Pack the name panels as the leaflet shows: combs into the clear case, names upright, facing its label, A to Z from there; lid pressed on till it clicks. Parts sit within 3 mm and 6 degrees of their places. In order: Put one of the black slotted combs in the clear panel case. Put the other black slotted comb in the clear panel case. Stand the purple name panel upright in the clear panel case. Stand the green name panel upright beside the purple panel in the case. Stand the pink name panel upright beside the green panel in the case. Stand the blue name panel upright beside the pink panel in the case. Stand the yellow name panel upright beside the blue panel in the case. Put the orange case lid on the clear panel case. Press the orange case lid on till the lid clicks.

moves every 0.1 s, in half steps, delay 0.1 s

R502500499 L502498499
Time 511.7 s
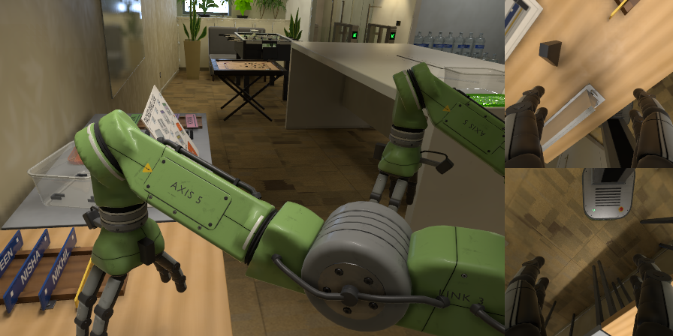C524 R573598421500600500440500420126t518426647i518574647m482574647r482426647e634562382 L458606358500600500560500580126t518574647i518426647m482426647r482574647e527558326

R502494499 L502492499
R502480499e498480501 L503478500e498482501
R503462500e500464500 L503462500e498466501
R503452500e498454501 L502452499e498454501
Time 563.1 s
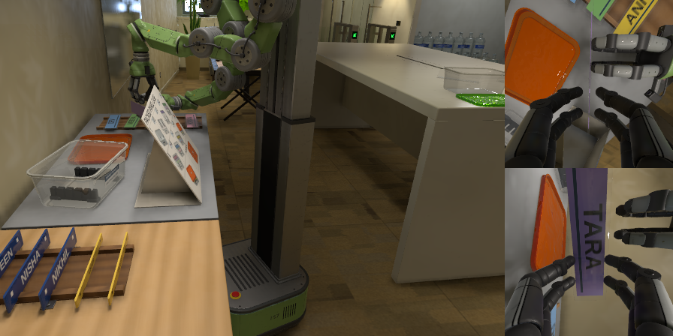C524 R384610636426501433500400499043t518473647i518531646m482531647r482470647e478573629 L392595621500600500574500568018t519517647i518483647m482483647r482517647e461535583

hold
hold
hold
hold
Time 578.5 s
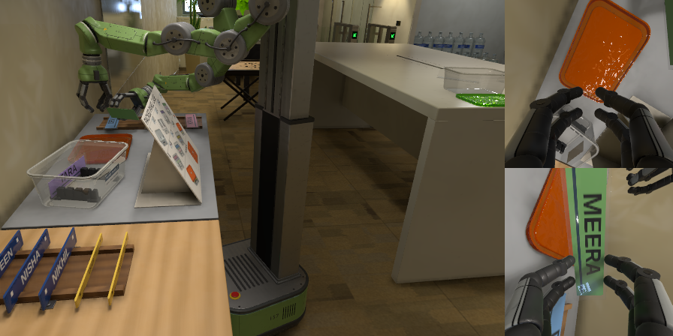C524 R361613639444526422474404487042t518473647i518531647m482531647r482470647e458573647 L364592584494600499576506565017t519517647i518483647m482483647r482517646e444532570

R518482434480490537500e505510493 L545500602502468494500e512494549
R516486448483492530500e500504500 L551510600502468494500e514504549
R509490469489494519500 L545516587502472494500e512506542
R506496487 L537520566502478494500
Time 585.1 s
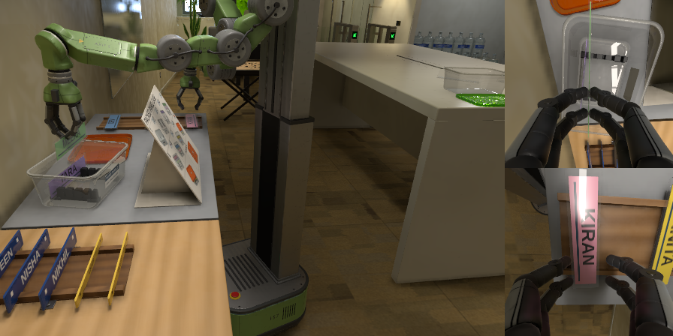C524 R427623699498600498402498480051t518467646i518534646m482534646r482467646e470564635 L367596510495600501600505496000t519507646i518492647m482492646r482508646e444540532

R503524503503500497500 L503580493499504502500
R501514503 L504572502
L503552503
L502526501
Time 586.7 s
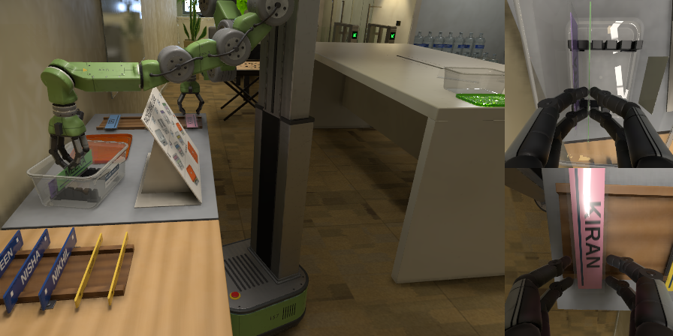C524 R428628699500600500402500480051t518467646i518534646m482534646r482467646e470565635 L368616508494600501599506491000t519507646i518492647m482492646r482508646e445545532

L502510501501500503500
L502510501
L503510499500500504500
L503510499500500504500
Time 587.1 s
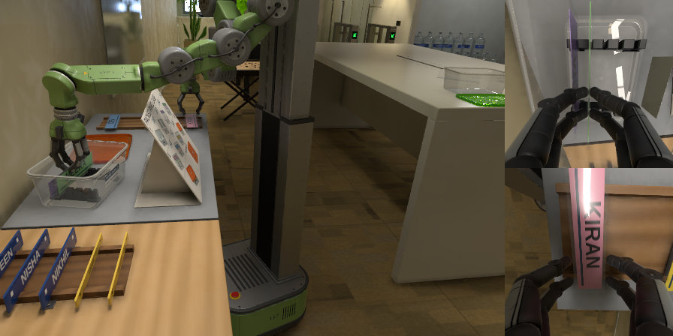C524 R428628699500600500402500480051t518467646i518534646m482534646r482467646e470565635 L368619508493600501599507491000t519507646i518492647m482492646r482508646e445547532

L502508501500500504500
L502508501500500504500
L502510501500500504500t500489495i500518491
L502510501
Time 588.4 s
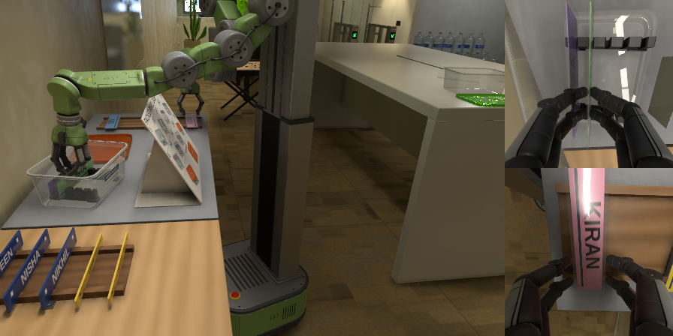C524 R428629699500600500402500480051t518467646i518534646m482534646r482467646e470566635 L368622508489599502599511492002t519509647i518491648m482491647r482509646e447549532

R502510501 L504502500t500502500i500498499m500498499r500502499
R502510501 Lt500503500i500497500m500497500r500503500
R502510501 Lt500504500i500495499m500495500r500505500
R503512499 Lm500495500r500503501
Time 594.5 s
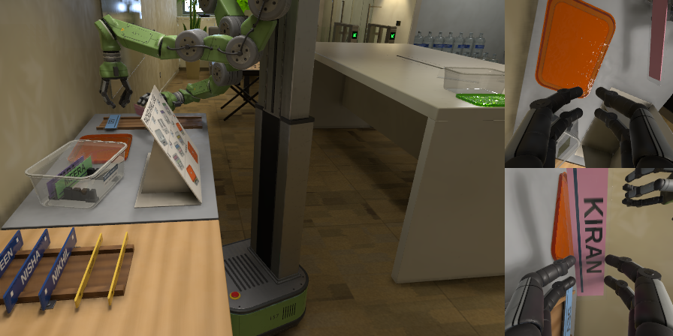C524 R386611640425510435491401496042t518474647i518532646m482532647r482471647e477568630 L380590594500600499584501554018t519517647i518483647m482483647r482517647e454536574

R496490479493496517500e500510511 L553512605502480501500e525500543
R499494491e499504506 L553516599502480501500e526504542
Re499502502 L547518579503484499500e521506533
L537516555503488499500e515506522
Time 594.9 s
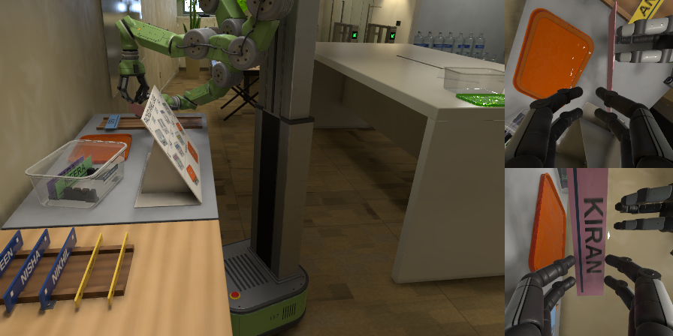C524 R385609636426500433500400500042t518474647i518532646m482532647r482471647e477570631 L390593616500600499576501565018t519517647i518483647m482483647r482517647e459536582

L522508529e508504512
hold
hold
hold
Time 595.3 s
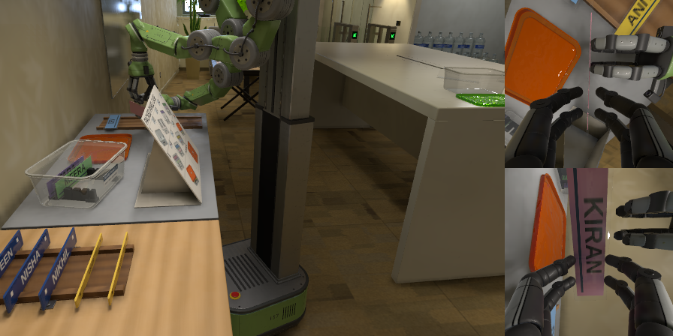C524 R385609636426500433500400500042t518474647i518532646m482532647r482471647e477570631 L393595621500600500573500568018t519517647i518483647m482483647r482517647e461537583

L501514498t500498499i500502499m500502499r500498499
L500528500499502502500t500499500i500501500m500501500r500499500
L502532501
L503524499
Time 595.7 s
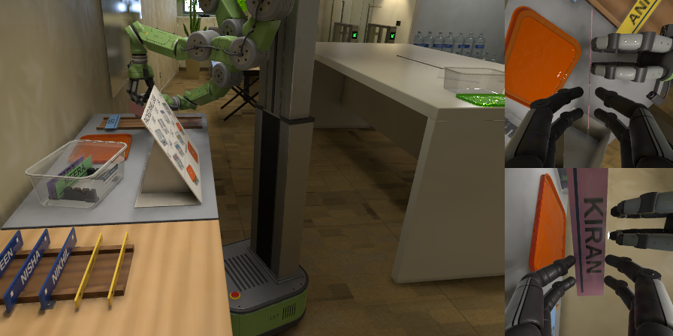C524 R385609636426500433500400500042t518474647i518532646m482532647r482471647e477570631 L393599621500600500574500567016t519516646i518484647m482484646r482516647e460539584

L503514497
hold
L503498499
Lt500497500i500503500m500503500r500497500
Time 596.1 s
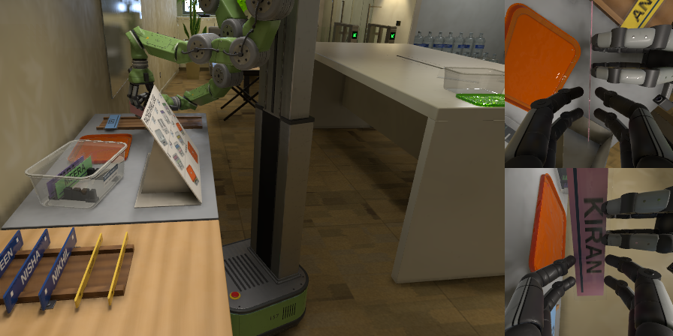C524 R385609636426500433500400500042t518474647i518532646m482532647r482471647e477570631 L393601621500600500574501567016t519516647i518484647m482484647r482516647e461540583

Lt500495500i500505500m500505500r500494500
Lt500495500i500506500m500505500
Lt500495500i500506500m500505500r500494500
Lt500495500i500506500m500505500r500494500
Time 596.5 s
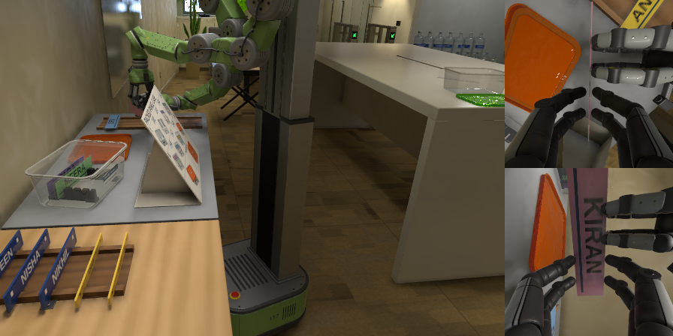C524 R385609636426500433500400500042t518474647i518532646m482532647r482471647e477570631 L393601621499600500574501567005t519511647i518490647m482489647r482511647e461540583

Lt500495500i500506500m500505500r500497500
Lt500500499i500501499m500506499r500500499
L503500499t500495497i500507496m500506497r500492496
Lt500490495i500513493m500511494r500485493
Lt500486494i500517492m500515492r500480491
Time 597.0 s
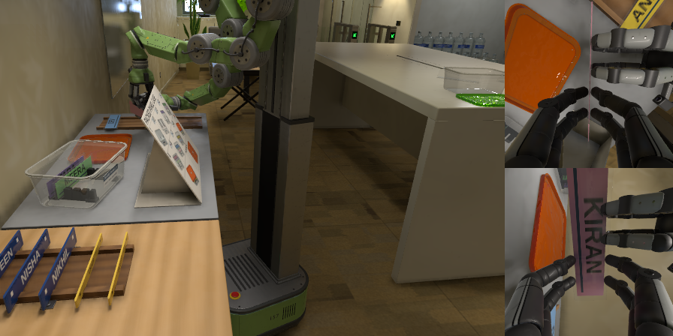C524 R385609636426500433500400500042t518474647i518532646m482532647r482471647e477570631 L393601621499600500574501567001t519509647i518492647m482492647r482509647e461540583

hold
Lt500488495i500517492m500516492r500482492
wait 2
Rt500516495i500478494m500476493r500522493
Rt500506498i500488498m500487497r500511497
Rt500495499i500499499m500499499r500499499
Rt500491500i500504500m500504500r500494500
Rt500490500m500505500r500494500
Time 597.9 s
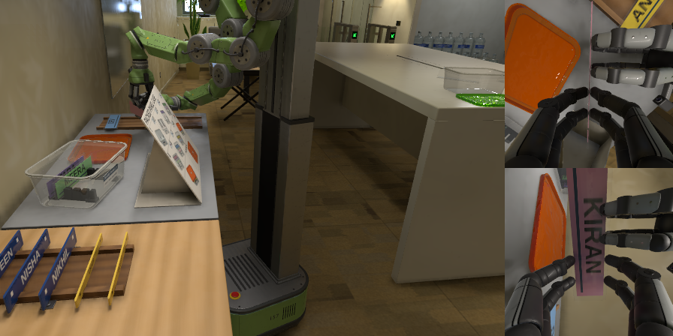C524 R385609636426500433500400500046t518469646i518532646m482531646r482469646e477570631 L393602621499600500574501567000t519508647i518492647m482492646r482508647e461540583

Rt500494500
Rt500499500m500502500
hold
R509500504
R520500515
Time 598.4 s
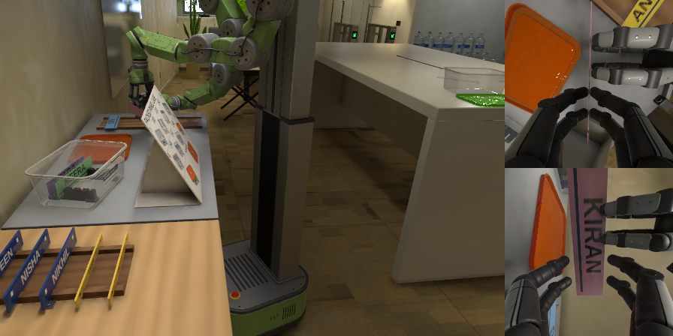C524 R385609636426500433500400500055t518464646i518536646m482536647r482464646e477570631 L393602621499600500574501567000t519508647i518492647m482492646r482508647e461540583

R524500530501498494500 L496496489500502500500
R517502547504494485500 L484492471500506500500
R494508560510490472500t500502500i500497500m500497500r500503500 L466486446499512502500
R465514570514488458500t500507499i500489498m500489498r500511498 L453482421499518502500
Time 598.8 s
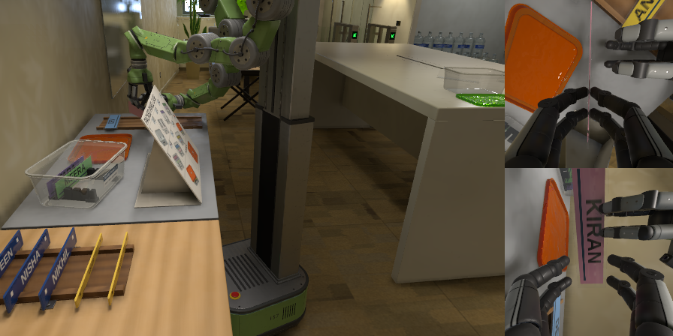C524 R388610644428506431493400498055t518465646i518536646m482536647r482464646e472570633 L390601618499600500576501565000t519508647i518492647m482492646r482508647e459539581

R442514573517488451500t500502500i500497500m500497500r500503500 L447480405497522501500
R430512577520492448500i500501500m500501500r500499500 L448482397497524501500
R426510575523496447500r500496501 L454482395497522501500
R423508572527500448500 L459484393497522501500
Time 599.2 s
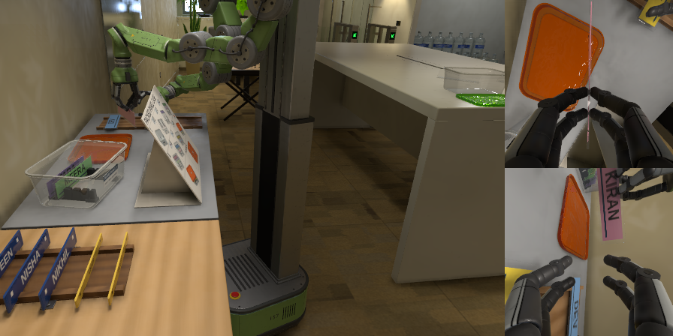C524 R376615659441538429461409485048t518468646i518532646m482532646r482468646e459568650 L380597598499600499585502552000t519508647i518492647m482492646r482508647e453538573

R425506563528504449500t500499500 L464482391497522501500
R425504557532508451500 L470484387498522499500
R428504552533512453500 L477486386498520499500
R432504547534514456500 L482490385498520499500
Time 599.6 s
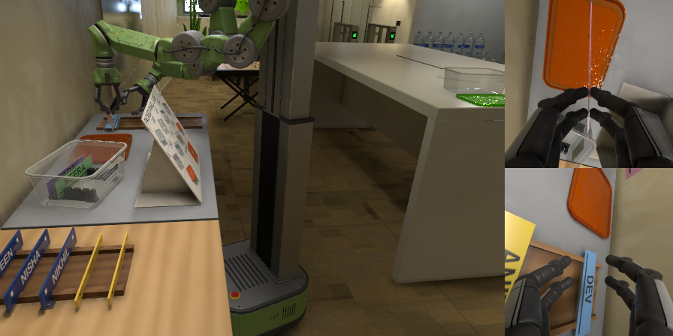C524 R360618672458569441432433470050t518467646i518533646m482533646r482467647e443562661 L372594575499600498592502539000t519508647i518492647m482492646r482508647e449536563

R437502540536516457500 L486490385498520499500
R442500534537518459500 L491492385498520499500
R449500528540522463500 L498494384498520499500
R456502522541522465500 L502496383501518498500
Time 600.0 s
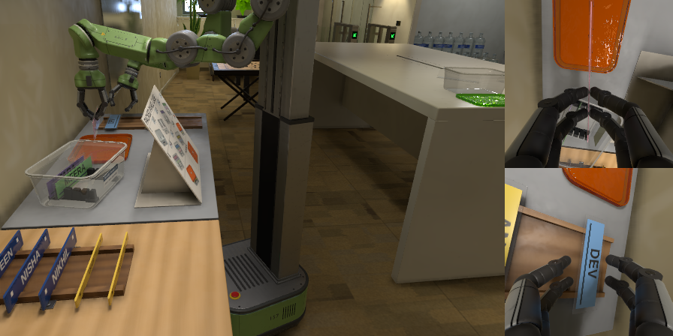C524 R347619681477590464412465467050t518466646i518533646m482533646r482467647e426555664 L369593552499600497597501525000t519508647i518492647m482492646r482508647e447536553

R462504516540522467500 L509494384501518498500
R470506513539522469500 L513496384500520500500
R482516507534518476500 L517498385502522501500
R492526503522510485500 L519498384503524499500
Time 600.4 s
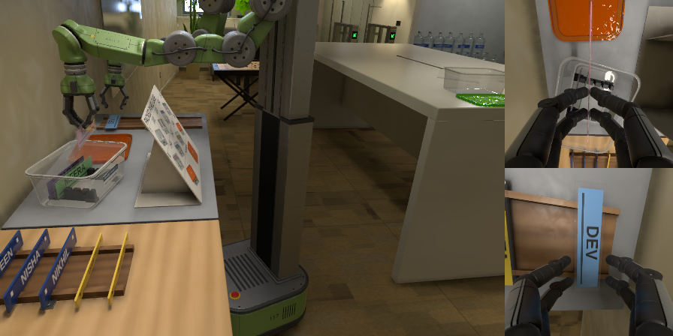C524 R339621686496600493403494476050t518467646i518533646m482533646r482467647e413548662 L371593528500600498599500511000t519508647i518492647m482492646r482508647e447536541

R501534498511504494500 L520510398502524501500
R504528500 L520532419500522500500
R507518499 L515556450500516500500
R504508500499500502500 L509574478
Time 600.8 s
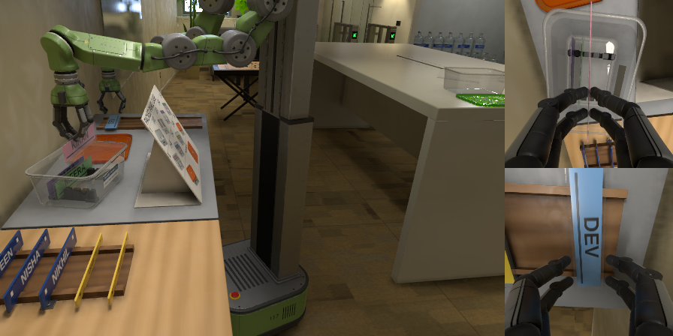C524 R338627686500600500402501478050t518467646i518533646m482533646r482467647e410549661 L374597508500600500600500495000t519508647i518492647m482492646r482508647e448538533

L506576496
L504564502
L502540501
L502516501
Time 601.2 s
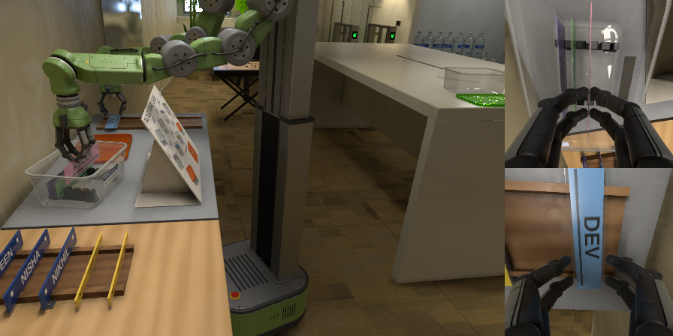C524 R338628686500600500402500479050t518466646i518533646m482533646r482467647e410549661 L374612507501600500600499493000t519508647i518492647m482492646r482508647e447542532

hold
hold
hold
hold
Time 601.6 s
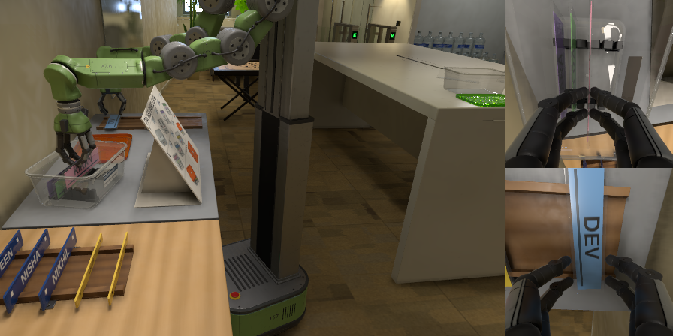C524 R338628686500600500402500478050t518466646i518533646m482533646r482467647e411549661 L374613507500600500600500493000t519508647i518492647m482492646r482508647e447542532

hold
L502502501502502501500
L499506502502504501500
L497508501
L499508502500502500500
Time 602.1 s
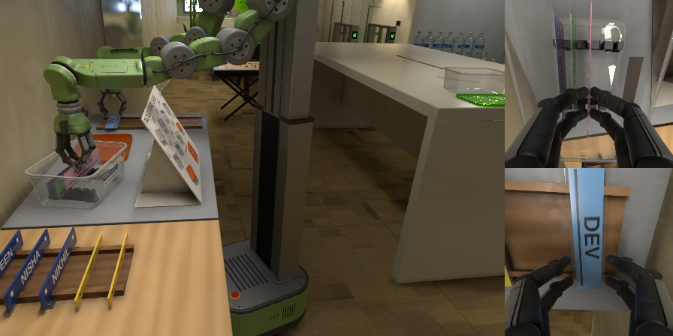C524 R338628686500600500402500478050t518466646i518533646m482533646r482467647e410549661 L373614507500600500600500491000t519508647i518492647m482492646r482508647e446542532

L502508501
L504510500
L504510500
L507508499500500504500
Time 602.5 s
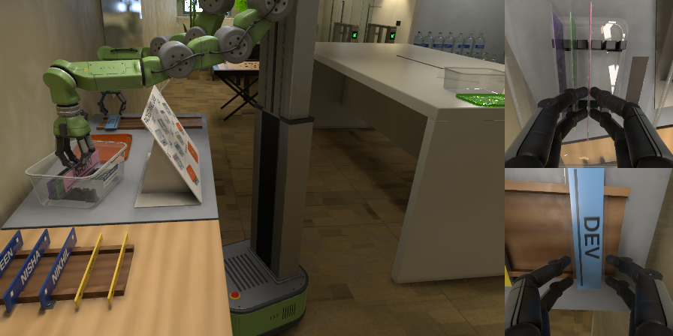C524 R338628686500600500402500478050t518466646i518533646m482533646r482467647e410549661 L373616507500600500600500491000t519508647i518492647m482492646r482508647e446542532

L507508499501500507500
L507510499502500510500
L504510500501500509500
L506510501501500507500
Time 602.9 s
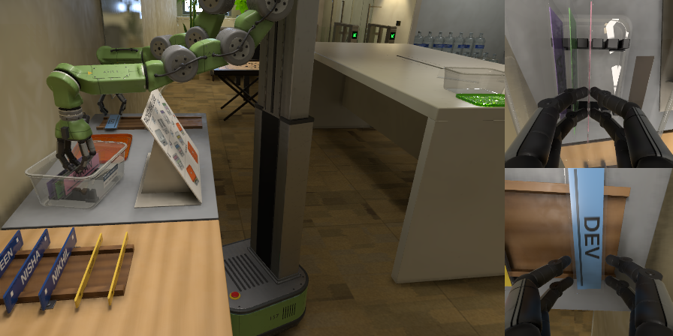C524 R338628686500600500402500478050t518467646i518533646m482533646r482467647e410549661 L373619507495600501599505491000t519508647i518492647m482492646r482508647e450547532

L504508500501500507500
L504510500501500507500
L504510500499500506500
L504506500
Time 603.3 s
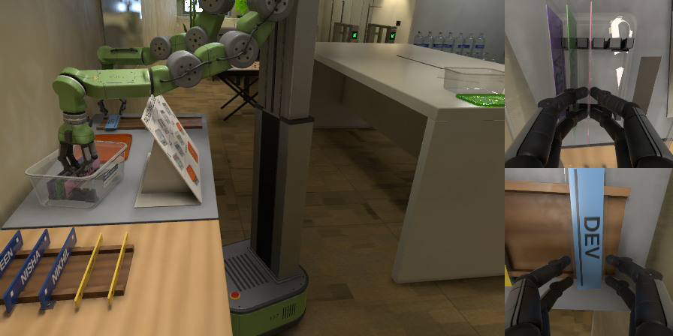C524 R338628686500600500402500478050t518466646i518533646m482533646r482467647e410549661 L373621507491600501599509491000t519508647i518492647m482492646r482508647e452550533

L504502500
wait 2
R503498499 Lt500494497i500510496m500510496r500491496
R503504499 Lt500499500i500501500m500501500r500499500
R503508499 Lt500501500i500499500m500499500r500501500
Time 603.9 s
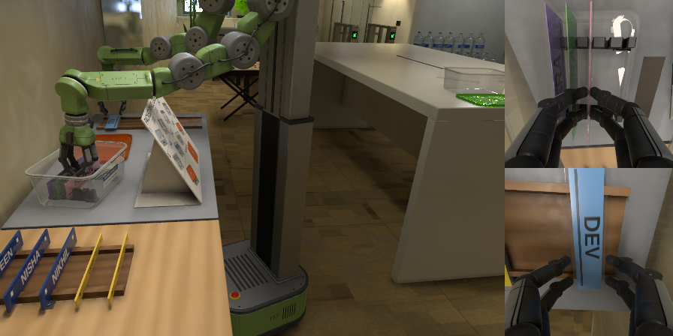C524 R338628686500600500402500478050t518467646i518533646m482533646r482467647e410549661 L374622507490599501599510491000t519508647i518492647m482492647r482508647e452550533

R504510500 Lt500502500i500499500m500499500r500501500
R504508502 Li500498499m500498499r500502499
R502510501 Lt500503500r500503500
R503510499 Lt500504500i500495500m500495500r500505500
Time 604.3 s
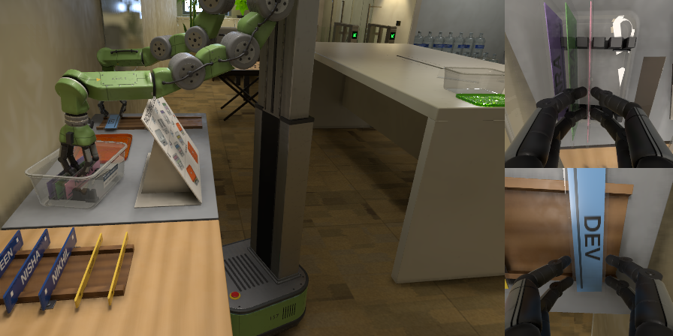C524 R338630686500600500402500478050t518466646i518533646m482533646r482467647e410550662 L374622507490599501599510491005t519510647i518489647m482490646r482510647e453550533

R503510499 Lt500504500i500495500m500494500
R503508499 Li500495500
R503508499 L503498499
R503510497 Lm500497501
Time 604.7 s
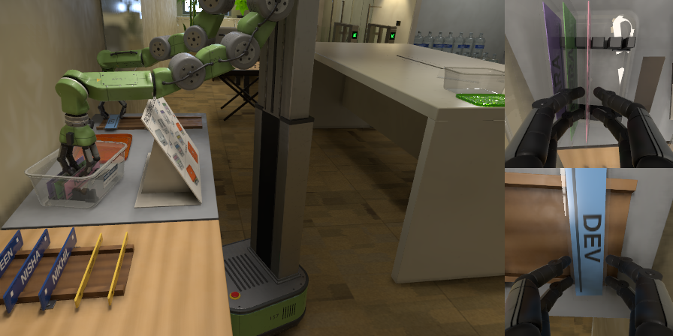C524 R338632686500600500402500479050t518466646i518533646m482533646r482467646e409550662 L374622507490599501599510491013t519514647i518485646m482485646r482514647e453550533

R505514498
R503498499
R503498499 Li500500501
Ri500500501 Li500501501
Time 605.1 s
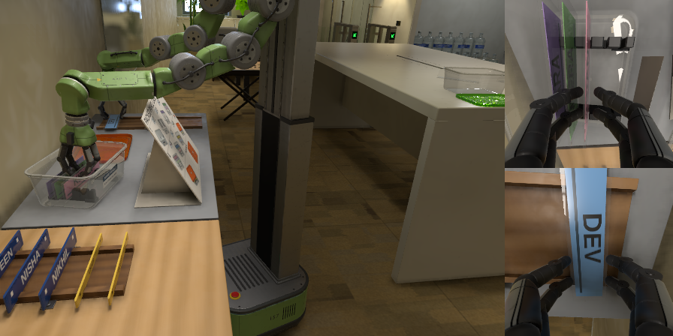C524 R338632686500600500402500479051t518466646i518533646m482533646r482467646e409550662 L374622507490599501599510491014t519514647i518484646m482484646r482515647e453550533

hold
Li500501500m500499501
hold
Rt500501500i500498499m500499500
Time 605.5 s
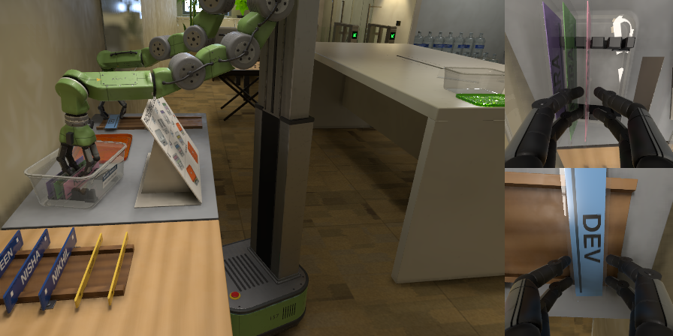C524 R338632686500600500402500479051t518466646i518533647m482533646r482466646e409550662 L374622507490599501599510491013t519514647i518485647m482484647r482515647e453550533

R504500500t500505500i500499499m500495500r500505500
hold
Rt500505500
R503502497t500505500m500495500r500505500 Lm500500501
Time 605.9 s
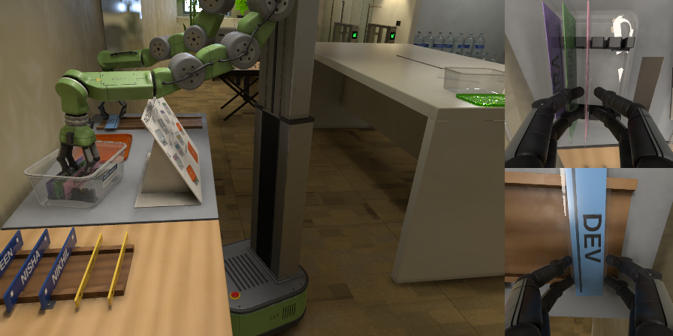C524 R338632686500600500402500479046t518470646i518532646m482531646r482469646e409550662 L374622507490599501599510491013t519514647i518485647m482484647r482515647e453550533

Rt500505500m500500501r500500501 Lm500501500
Rt500501500i500499500m500499500r500501500
Rt500507498i500490499m500489498r500511498
Rt500513496i500481496m500480495r500519495
Rt500517494i500477493m500475492r500525492
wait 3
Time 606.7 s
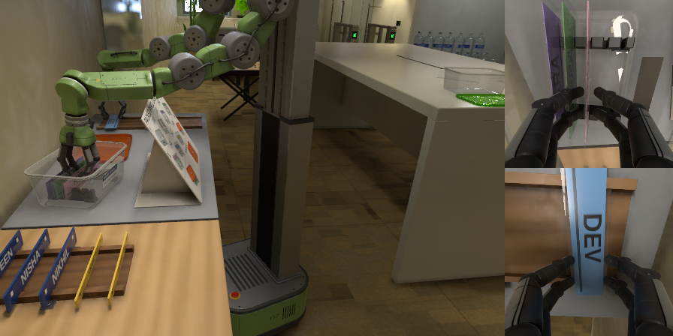C524 R338632686500600500402500478043t518472647i518531646m482530647r482469647e409550662 L374622507490599501599510491013t519514647i518485647m482485647r482515647e452550533

R503496497
R505486498
R503482499
R503486499500502500500
hold
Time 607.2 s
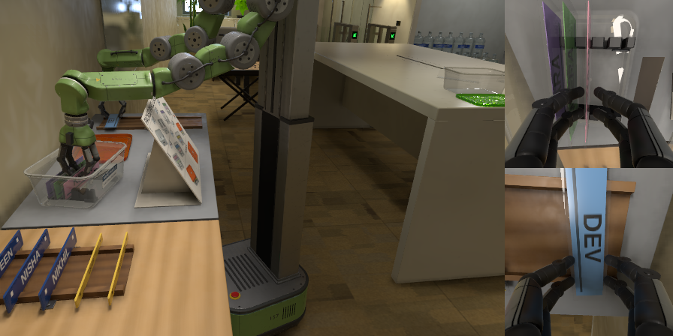C524 R338630686500600500402500478043t518472647i518531646m482530647r482469647e410550662 L373622507490599501599510491013t519514647i518486647m482486647r482515647e453550533

hold
R501490492493494506500 L503484499499500497500
R501482483486490513500 L500466500499500493500
R504476471478484521500 L497436501500500489500
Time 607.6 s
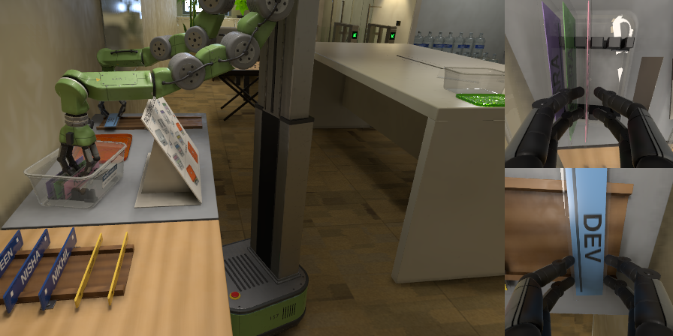C524 R338629685498600497403497477043t518472647i518531646m482530647r482469647e412551662 L373620507491600501599509491013t519514647i518486647m482485647r482515647e451548533

R505474463471482527500 L499416506499498487500t500502500i500498500m500498500r500502500
R507476457468480530500 L495416531498484488500i500497500
R511480455467478531500 L491434561499470491500
R514484452469478532500 L488454588500464496500
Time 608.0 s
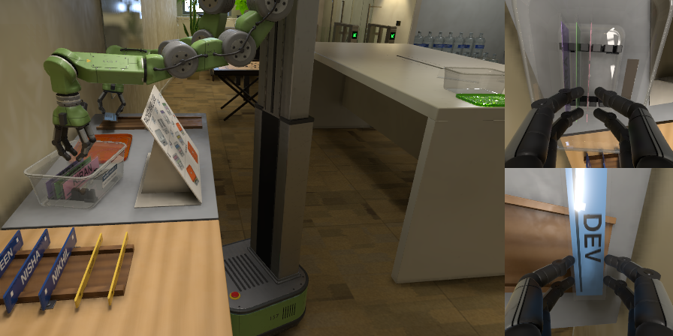C524 R338625677481595476409474467043t518472647i518531646m482530647r482469647e422555661 L372605511499600500600501498016t519516647i518484647m482484647r482516647e447539535

R517488451468480534500 L486468603501464498500
R520488450468482534500 L487476612500464500500
R523488447468482534500 L487478612501466503500
R526486446469482537500 L491480612501468503500
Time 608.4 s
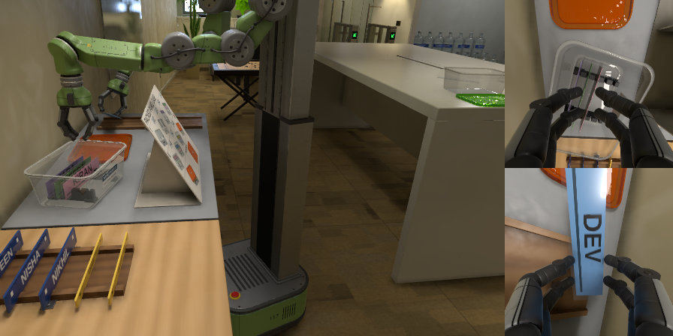C524 R341622666465581453423447464043t518472647i518531646m482530647r482469647e432561660 L368599533500600499597500524018t519516647i518483647m482484647r482517647e445535546

R531488444469484537500 L494478611501468503500
R534488441471486538500 L497478612501470503500e498488551
R535486439471486538500 L499480613503470503500e499488552
R536484437472486540500 L504482613503470503500e498488551
